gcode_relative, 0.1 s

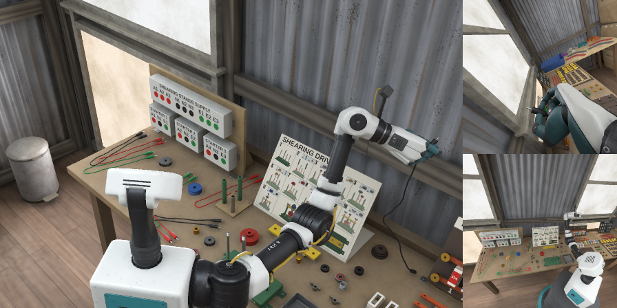R 427 -664 536, 51 -75 -42, -82 -57 1, 2, tips 17 34 106, 19 57 108, 7 45 63, -10 43 56, -22 42 51. Base. Camera -679 -311 1271, 80 13 -59, 16 -99 0

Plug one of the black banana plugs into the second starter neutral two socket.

G91 G1 X-2.6 Y1.8 Z21.0 A-1.1 B-0.6 C-1.1 S0.0
